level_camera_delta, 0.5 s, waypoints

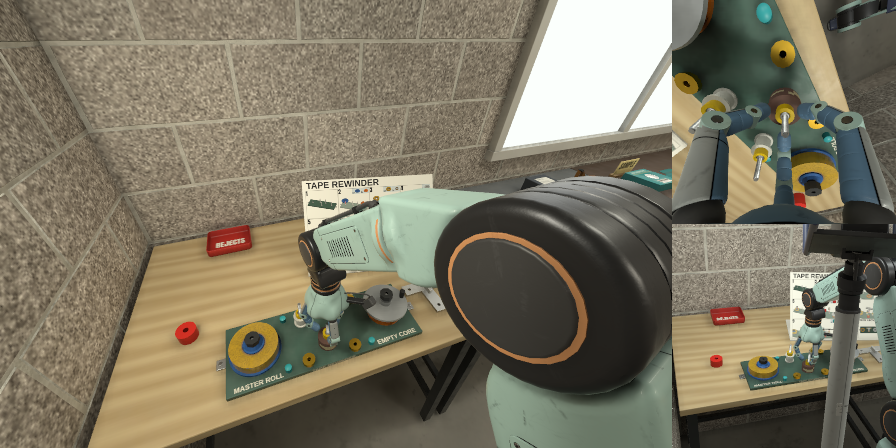R -19 559 358, 1 100 0, -66 0 -75, 36, tips 0 -26 146, 22 13 146, -23 13 146. Base. Camera 619, 0 58 81, 100 0 0

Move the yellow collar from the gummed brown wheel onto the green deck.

R501510499500500500501t500500500i500500500m500500500 B500500500
